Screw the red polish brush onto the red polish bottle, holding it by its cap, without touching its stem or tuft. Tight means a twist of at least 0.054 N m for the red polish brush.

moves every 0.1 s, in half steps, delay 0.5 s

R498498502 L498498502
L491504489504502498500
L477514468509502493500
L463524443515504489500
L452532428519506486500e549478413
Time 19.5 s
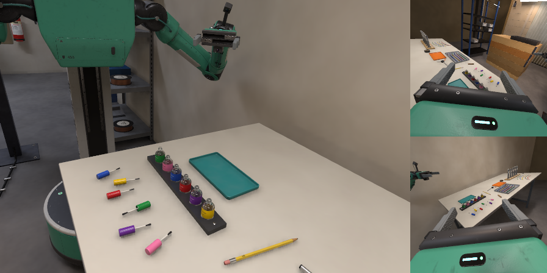C525 R366539381599508487487499401110e282588457 L508523454481511403402502520110e517566586

L445538418523508484500e538500382
L440542413527510484500e526512361
L438544411529510481500e513514350
L438546413530510481500e501512347
L438548413530510479490
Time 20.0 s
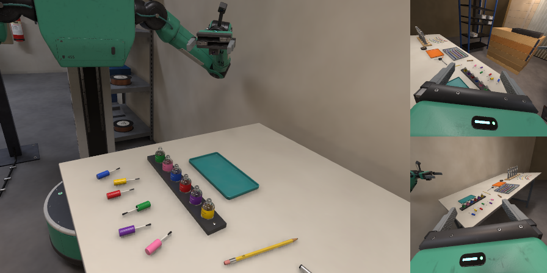C525 R366538381599508487487499401110e282588457 L502527445479520404403506522110e523561581

L440550413532510479500
R500498502 L440550415534512477478
L443552417534512477500
L445556420536512477481
L445560422538512475500
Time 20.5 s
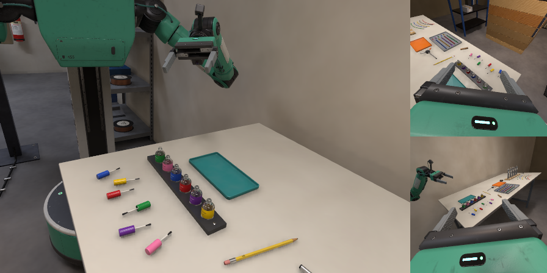C525 R366539381599508487487499401110e282588457 L487539421477547415407515534110e529563545

L447562424540514472480
L452564428544514470500
L456566436546514470485
L461568443546516470500
L468568453546516470500
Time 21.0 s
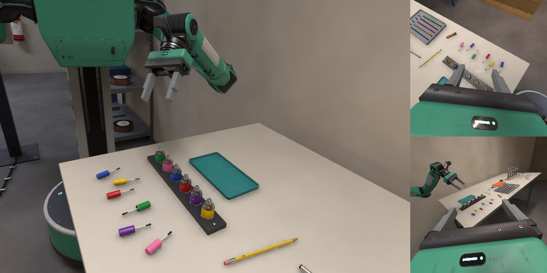C525 R366539381599508487487499401110e282588457 L472554398482575437416521550065e522559508

R500498504 L477566462546516470500
L481564471544516470500
L488564481544516470500
L493560491542514472500
L498548498534512477500
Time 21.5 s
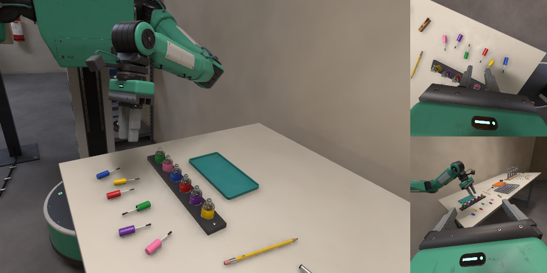C525 R366539381599508487487499401110e282588457 L460573380500597475430518569030e505546476

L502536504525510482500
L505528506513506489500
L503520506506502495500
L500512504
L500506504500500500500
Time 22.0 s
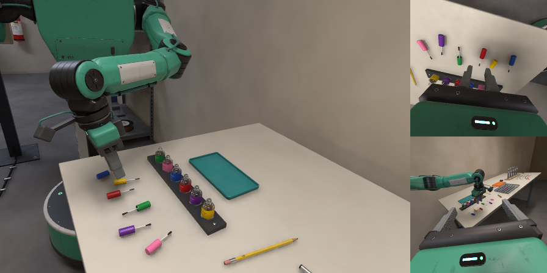C525 R366539381599508487487499401110e282588458 L456590373526596513444504583030e477535456

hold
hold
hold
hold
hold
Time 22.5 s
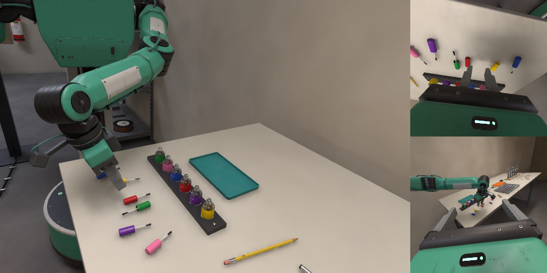C525 R366539381599508487487499401110e282588458 L457595373533592521447500585030e465534452

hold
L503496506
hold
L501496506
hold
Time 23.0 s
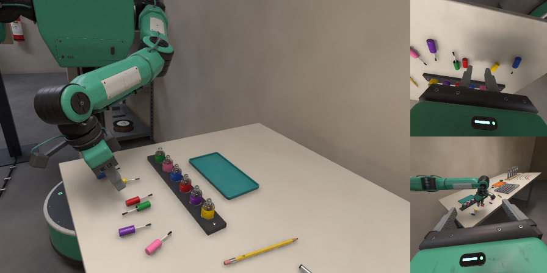C525 R366539381599507487487499401110e282588458 L457596374533592521447500585030e465535452

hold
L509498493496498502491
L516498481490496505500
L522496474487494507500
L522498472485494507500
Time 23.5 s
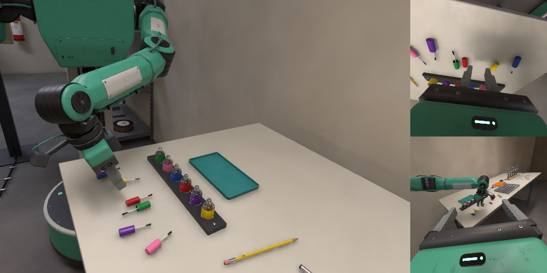C525 R366539381599507487487499401110e282588458 L457595374533592521447500585030e465535452

L518502478486494505500
L511508487490496503500
L506516495
L502522500
L500522502498500500500
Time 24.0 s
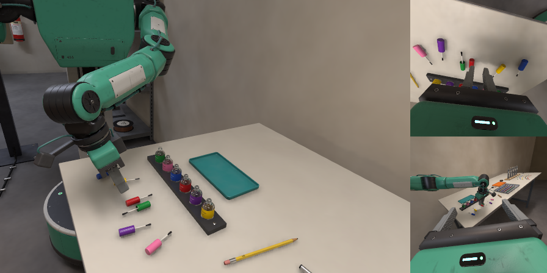C525 R366539381599507487487499401110e282588458 L460595369529594515444504583021e465533452

L500518504
L503512506
L500506504
hold
hold
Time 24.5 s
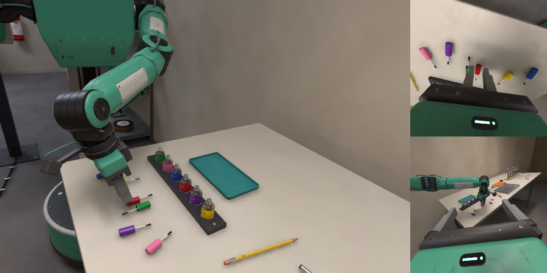C525 R366539381599507487487499401110e282588458 L462600366527596511442507581021e464534451

hold
hold
L501500508500498500500
L501502512
L505502514
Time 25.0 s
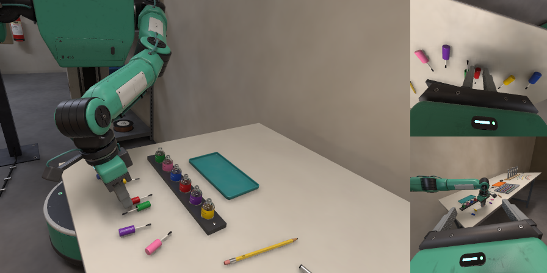C525 R366539381599507487487499401110e282588458 L462602366527596510442508581021e462535452

L511500515
L513500515
L513500513e513514509
L509498509
L505498508500498502479
L500496504
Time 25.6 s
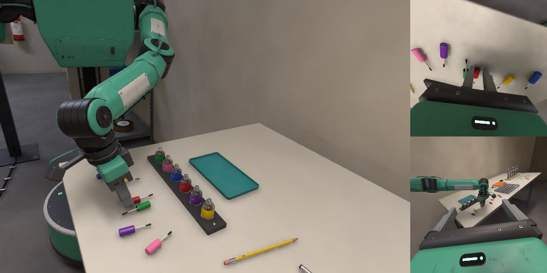C525 R366539381599507487487499401110e282588458 L463603367527596510441508581021e465536452

hold
hold
L500494504
L502476504496500502500
L504456504493500509500
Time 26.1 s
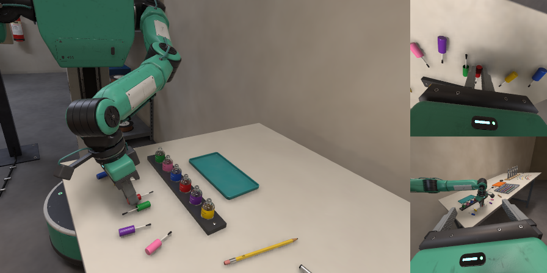C525 R366539381599507487487499401110e282588457 L465603369526596511441507580014e470539454

L510434505484500519500
L517418511475498532500
L531414515467496541500
L542420520464496547500
L548432522462498549500
L554446523460498548500
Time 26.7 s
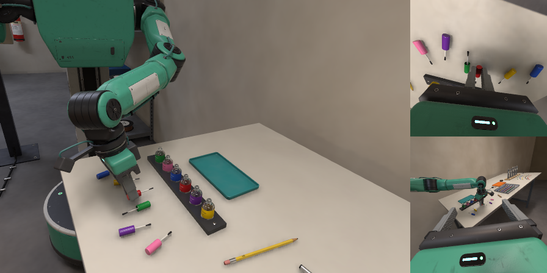C525 R366539381599507487487499401110e282588457 L465599369524597508441508580013e475538455

L558462525460498548500e564560591
L559474527460498550500e546568592
L556486525462496549500e530570588
L554496521462496547500
L546506518460498548500
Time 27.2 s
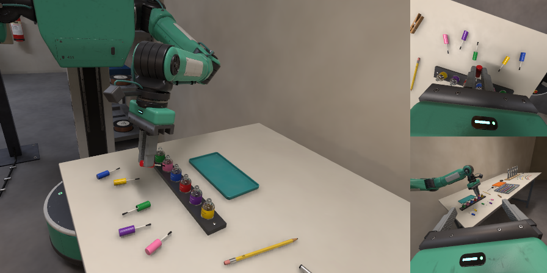C525 R366539381599507487487499401110e282588457 L473579372488597479436508576013e504542473

L539510515460498546500
L529514512465496541500
L517516507473496534500
L504514504480498526500
L500508502485498517500
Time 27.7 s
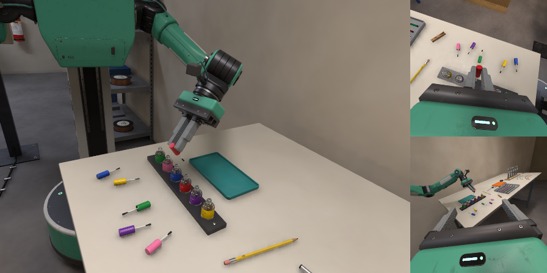C525 R366539381599507487487499401110e282588457 L488572378451571448431505572013e516559496

L498504500491498509500
L498502500496500504500
L500500502498500502500
hold
hold
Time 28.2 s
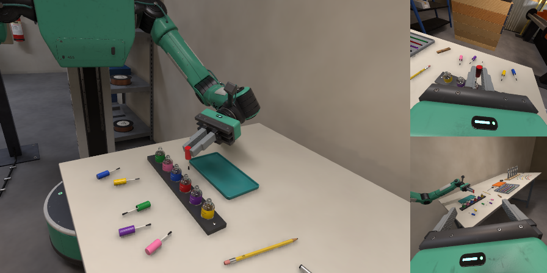C525 R366539381599508487487499401110e282588457 L495575380435534432428500570013e510574507

hold
hold
hold
L500498500
hold
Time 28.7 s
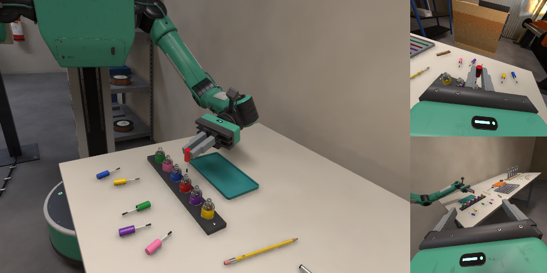C525 R366539381599508487487499401110e282588457 L494576380434527430428500569013e508576508

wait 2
L498500504498500502500
L498502504
L500506504496500502500
L500506502
L498508502
L498508502
L500510502
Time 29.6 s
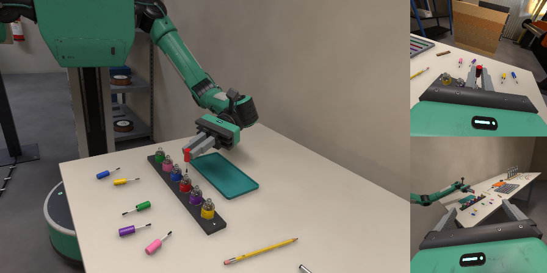C525 R366539381599508487487499401110e282588457 L494577380433527430428500569013e508576507

L500510502
L500510502
L500510504
L500508504
L500508502
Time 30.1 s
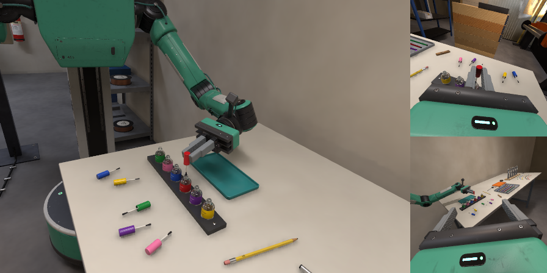C525 R366539381599507487487499401110e282588457 L494579380433525430428500569013e507578508

L500508502
L498508502
L500508502
L500508502
L500510502
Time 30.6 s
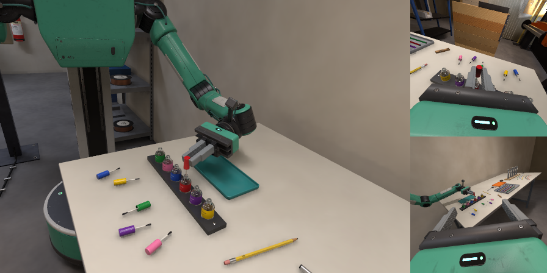C525 R366539381599508487487499401110e282588457 L494582380433525430428500569013e506578508

L500510502
L500508502
L500508502
L500508504
L500508504
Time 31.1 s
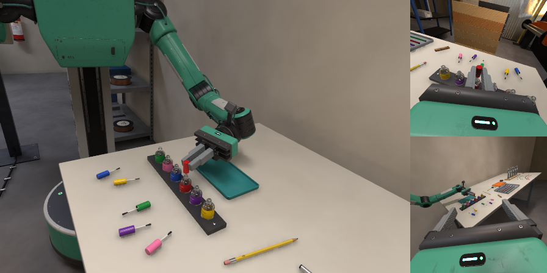C525 R366539381599508487487499401110e282588457 L494585380433525430428500569013e505579508

L500508502
L498506502
L500502502
hold
hold
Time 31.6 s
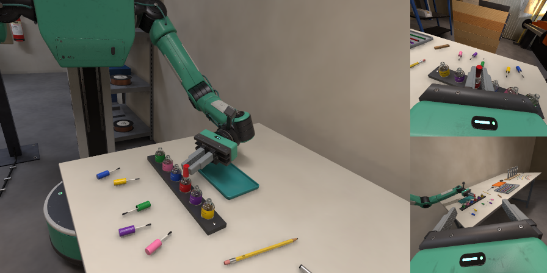C525 R366539381599508487487499401110e282588457 L494587380433525430428500569013e504580508

hold
L498500502502500500515
L498500502506500497500
L498500502513496491500
L502496502523492484500
L502496504538488477500e536464495
L502496504550484472500
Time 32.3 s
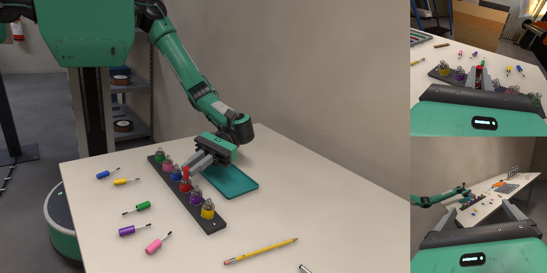C525 R366539381599508487487499401110e282588457 L494589380433525430428500569013e504580508

L500496502555482467500
L502498504555482467500
L500500504555482467500
L500500504555482467500
L500498502555482467500
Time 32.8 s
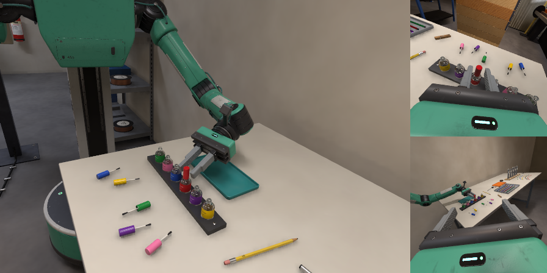C525 R366539381599507487487499401110e282588457 L494589380440544433424496565028e509575508

L502498504555482467500
L500498504555482467500
L500498504554476469500
L498496504535444483500e448472438
L498496504514410495500
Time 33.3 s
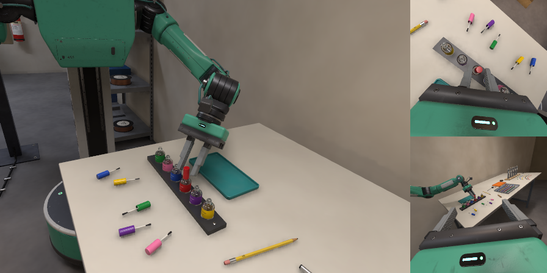C525 R366539381599508487487499401110e282588457 L494590380470586459413492548028e515558495

L503500506502394500500
L502500504498390500500
L498500502500390500500
L498500502500390500500e479518494
L498498502500390498500
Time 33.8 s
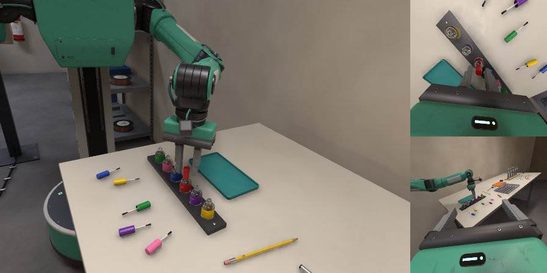C525 R366539380599507487487499401110e282589457 L495589380500600500402500519028e504543474

L500500504500396500500
L500498502500420500500
L500498502500448500500
L500498502500474498500
L500498504500490500500
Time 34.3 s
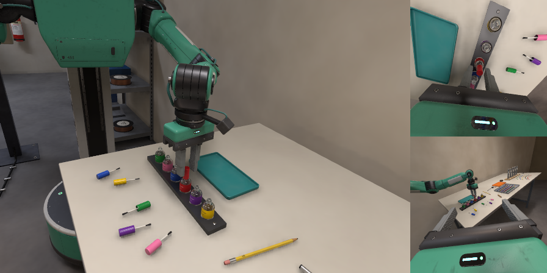C525 R366539381599507487487499401110e282588457 L495590381500600501431500427028e501547473

L500498504
hold
hold
hold
L502500500
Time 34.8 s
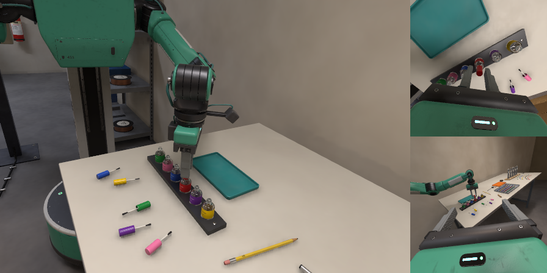C525 R366539381599507487487499401110e282588457 L495590381500600501488501401028e498550473

L502500498498502500481
L500500500498518500500
L500498502500540500500
L500498502500570500500e502490496
L500498502500596500500
L500498502500606500500
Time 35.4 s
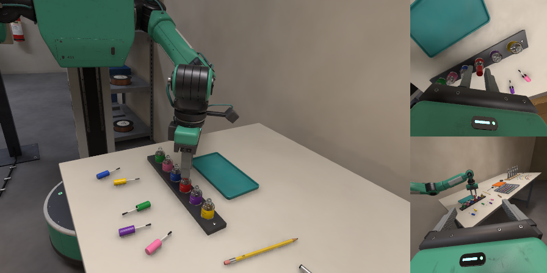C525 R366539381599507487487499401110e282588457 L495590381500600501489501401028e498550472

L500498504500608500500
L500498504498608500500
L500498504500608500500e506488499
L500498504500608500500
L500498502500608500500
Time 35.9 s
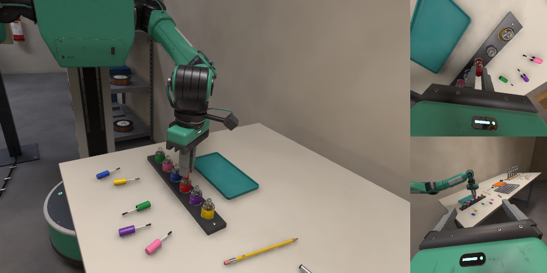C525 R366539381599507487487499401110e282588457 L495590380500600501444501417014e500548472

L500498502500608500500
L500498502500606500500
L502498504500606500500
L502498504500608500500e502490496
L502498502500608500500
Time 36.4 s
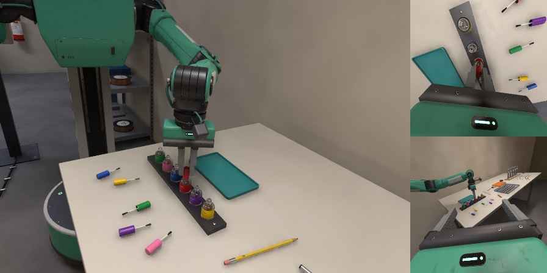C525 R366539381599507487487499401110e282588458 L495590380500600500400500503014e503544473

L502498502500608500500
L502498502500608500500
L502498502500608500500
L502498502500608500500
L502498502500608498500e500492496
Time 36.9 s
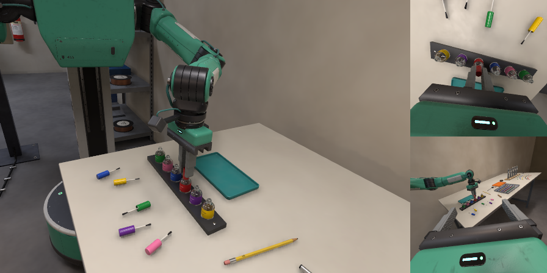C525 R366539381599507487487499401110e282588458 L495590380500600500448500586014e505540473

L502496502500608498500
L502496502500604500500
L502496502500584500500
L502496502500560498500
L502496500500532498500
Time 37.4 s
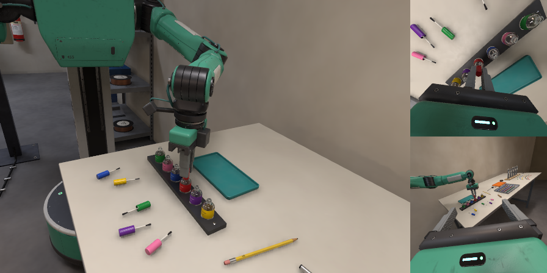C525 R366539381599507487487499401110e282588458 L495591380500600501544500590014e507536473

hold
hold
L502496500498478500514
L502496500498454500500
L500498502500426500500
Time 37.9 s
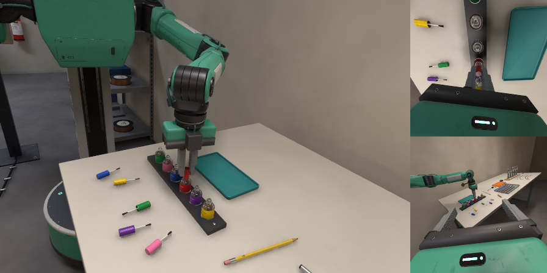C525 R366539381599507487487499401110e282588457 L495591380500600501594500533014e508534473

L498498504500406500500e490516497
L500498504500396498500
L500500504500394498500
L500498502498394500500
L500498502498394500500
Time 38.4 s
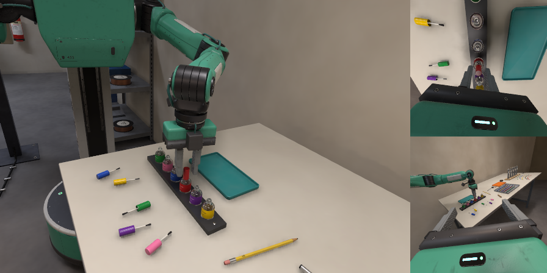C525 R366539381599508487487499401110e282588457 L495590380500600500592500539028e508534473

L502498504500394500500
L500500504500396500500e488516497
L500498504500396500500
L500498502498394500500
L500498502498394500500
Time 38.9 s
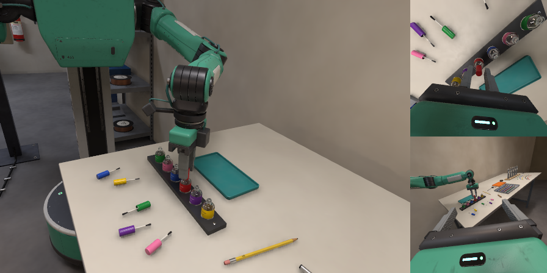C525 R366539381599507487487499401110e282588458 L495590380500600500524499597028e507537473

L500500504500394500500
L500498504500394500500e486516495
L500498502500396500500
L500498502500396500500
L500498502500394498500
